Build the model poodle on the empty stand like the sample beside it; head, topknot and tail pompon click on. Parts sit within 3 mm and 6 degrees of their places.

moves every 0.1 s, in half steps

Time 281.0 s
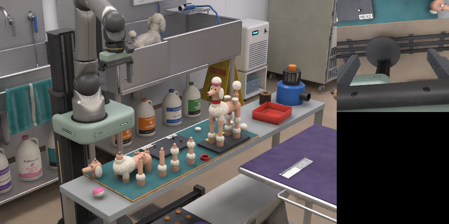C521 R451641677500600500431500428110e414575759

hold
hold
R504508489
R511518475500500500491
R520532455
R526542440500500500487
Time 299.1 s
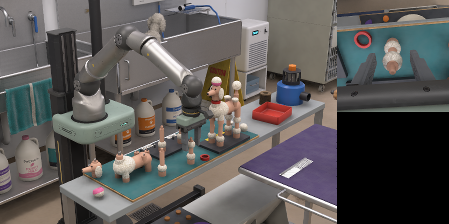C521 R518695660500600500431500428054e459607722

hold
R500498500500500500464
hold
hold
hold
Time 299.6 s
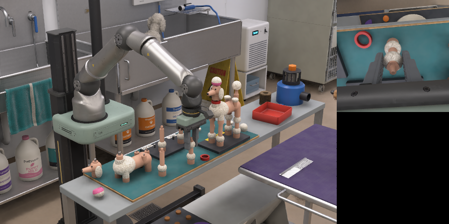C521 R518695660500600500431500428029e459607723

hold
hold
R498488501
R497472503
R487454513
R478444526
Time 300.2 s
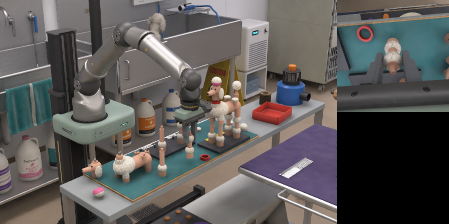C521 R516687662500600500431500428029e457604724

R463440543
R452442555
R446448563
R447454567
R452456573
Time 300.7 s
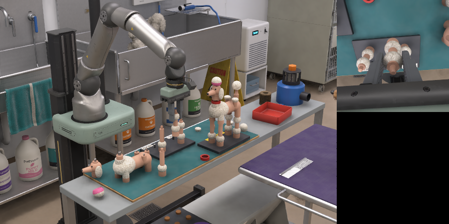C521 R502673679500600500430500428029e443588739

R458456578
R478458583
R498466585
R513502575
R518544560
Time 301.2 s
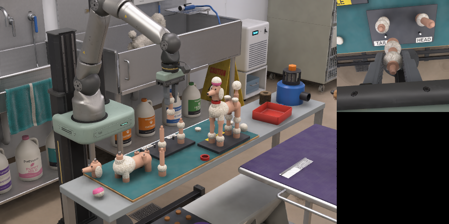C521 R500668701500600500431500428029e433580753

R515572537
R507580518
R504564505
R501542502
R498520501
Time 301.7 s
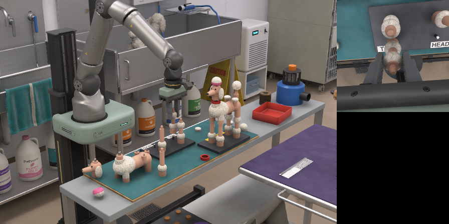C521 R501684704500600500431500428029e438582751

hold
hold
R502504499
R503510497
R502514499
R500514500
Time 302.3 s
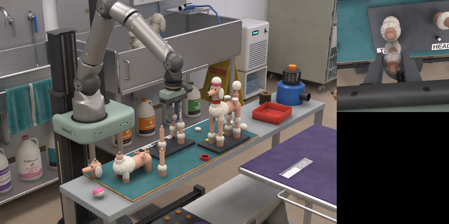C521 R502686704500600500431500428029e439582750

R500516500
R500516500
R500516500
R500516500
hold
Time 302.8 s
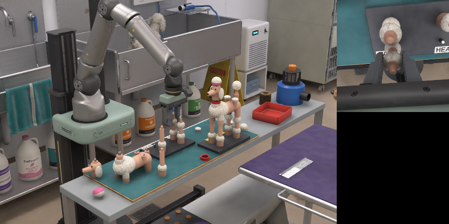C521 R502691704500600500431500428029e440583749

R500502500
hold
hold
R500500500500500500516
hold
hold
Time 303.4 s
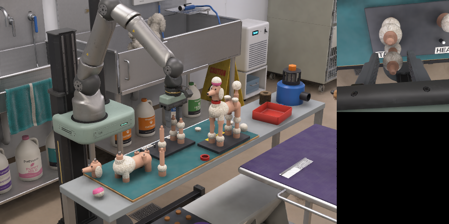C521 R502691704500600500431500428045e441583749

hold
hold
hold
R500486500
R500470500
R499454498
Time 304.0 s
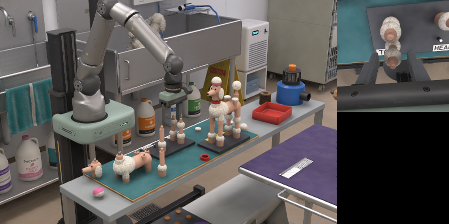C521 R502687704500600500431500428045e439583750

R499444493
R496438470
R491442442
R488464419
R486486405
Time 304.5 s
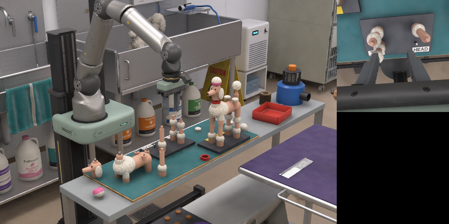C521 R500673690500600500431500428045e437582748

R485502401
R485512401499500498497
R485514401499500498497
R485514401
R485514401
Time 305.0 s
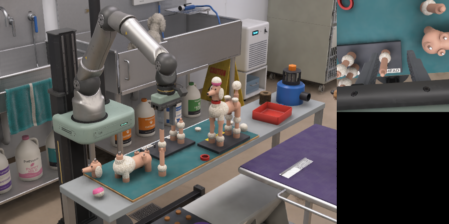C521 R495676662500600500431500428045e442591733

R487514402
R485514406
R486512413
R489510434
R494506458
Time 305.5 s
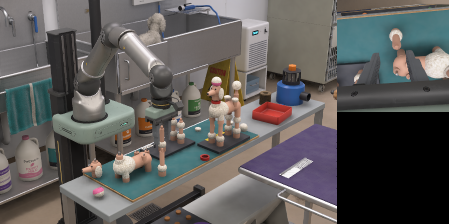C521 R492679639500600500431500428042e446603716

R498502481
hold
hold
R502512499
R500528497
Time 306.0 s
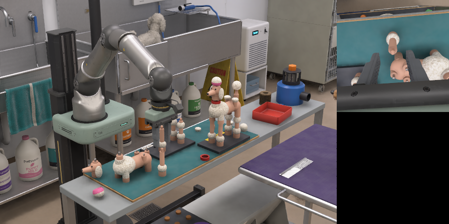C521 R492681638500600500431500428042e446605715

R499548498
R500562500
R500560500
R500548500
R500532500
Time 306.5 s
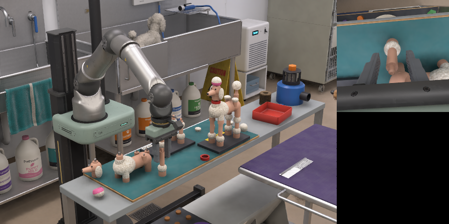C521 R492696638500600500431500428042e448609712

R500518500
R500506500
R500502500
R500500500500500500465
hold
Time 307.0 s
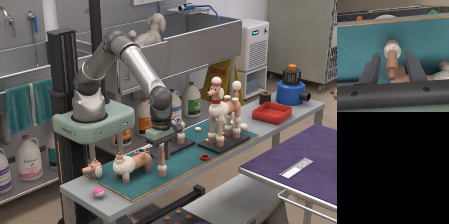C521 R492697638500600500431500428024e448609712

hold
R500500500
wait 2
R500488500
R500472500
R498450501500502500500
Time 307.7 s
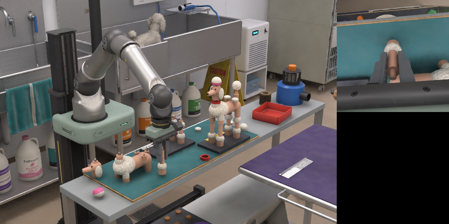C521 R492694638500600500431500428016e448608712

R498432504501504502500
R495420512500508500500
R486414524500512500500
R473428546500514500500
R463454565500516500500
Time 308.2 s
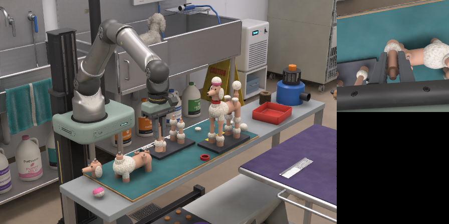C521 R488674643500600499424500435016e443598721

R457482580501516502500
R455506584501514502500
R462518586501514502500
R471520591500516500500
R493520592500516500500
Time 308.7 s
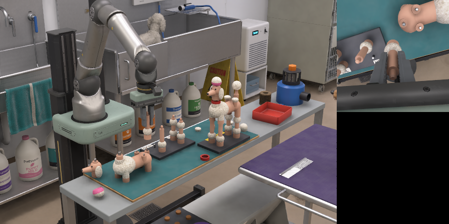C521 R478675667500600499415500447016e433584740

R516522588503514500500
R528534575503512500500
R529546557500510500500
R520546533
R510536512500502500500
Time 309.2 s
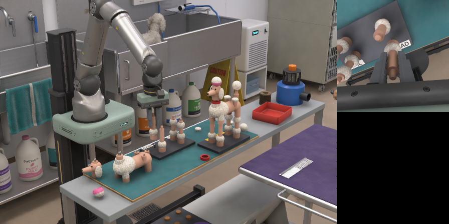C521 R483685685500600500410500456016e433582746

R503518503
hold
hold
hold
R500506497
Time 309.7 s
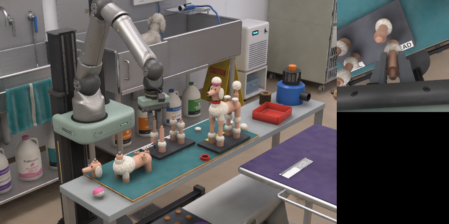C521 R483687685500600500410500456016e434582746

R502510499
R502514499
R500516500
R500516500
R500516500
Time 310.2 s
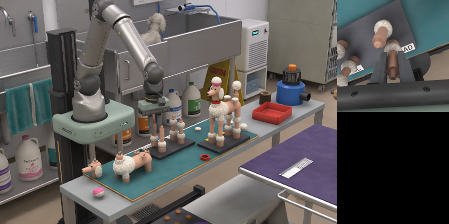C521 R484691685500600500410500456016e436583744

R500518500
R500514500
R500508500
hold
hold
R500502500500500500515
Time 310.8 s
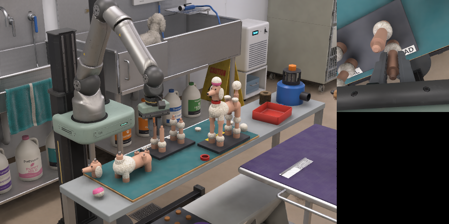C521 R484694685500600500410500456016e437584743

hold
hold
hold
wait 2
R500484500
R500468500
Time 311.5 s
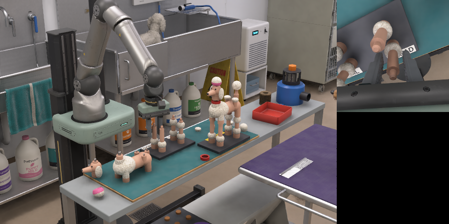C521 R484693685500600500410500456031e436583744

R500452500
R499442496500502500500
R495438488500510500500
R492440478500520500500
R489458470500528500500
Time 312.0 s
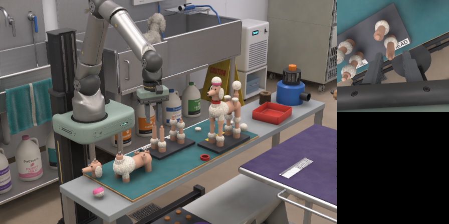C521 R483677683500600500407500463031e432581748

R488474466500534500500
R487486462500536500500
R484494459500536500505
R483500457500536500500
R486502457500536500509
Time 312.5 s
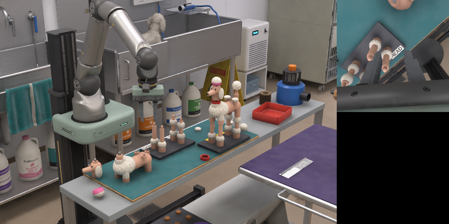C521 R478673672500600500400500497036e433583744

R486504457500534500500
R484506459500534500506
R484508459500536500500
R485508460500536500506
R484508459500534500500
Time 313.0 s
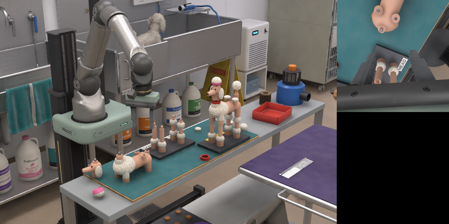C521 R474675661500600500405500531054e437586737

R484508459500534500506
R484508459500536500500
R485508460500536500507
R483508457499534498500
R483510454498532501500
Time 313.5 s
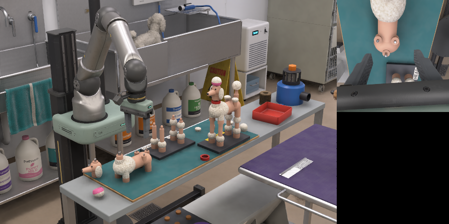C521 R470677649500600500421500561067e440591730

R486510457498524501500
R489508465500512500500
R492504481500504500500
R498500494499502498503
R500500500499500498500
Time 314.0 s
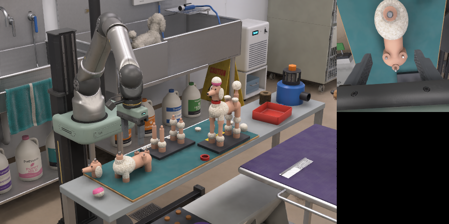C521 R467679641500600500429500570070e441595724

hold
hold
R501500502
hold
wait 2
R501516502
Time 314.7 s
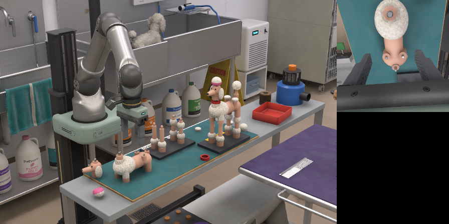C521 R467679641500600500428500570070e441595725

R500538503
R501566502
R500584500
R500582500
R497566500
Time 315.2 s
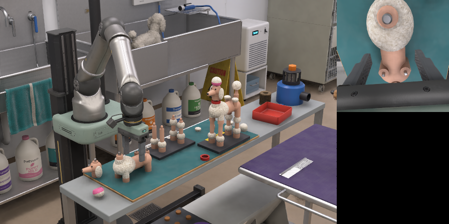C521 R467697642500600500428500570070e444599720

R497544500
R500524500
R500510500
R500502500
hold
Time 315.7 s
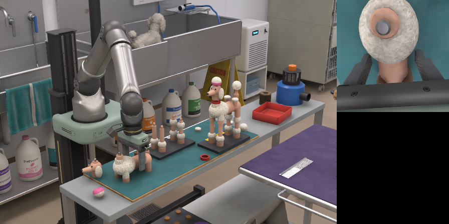C521 R467704642500600500428500570070e445601718

R500498500500500500462
hold
R500500500
hold
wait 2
R500486500
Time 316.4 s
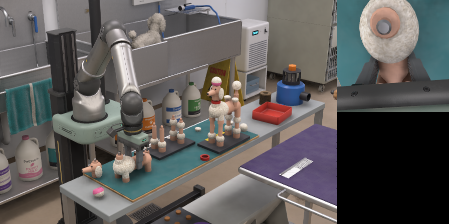C521 R467703642500600500428500570044e445601719

R500470500
R500444500
R501424502
R508408509
R514404520
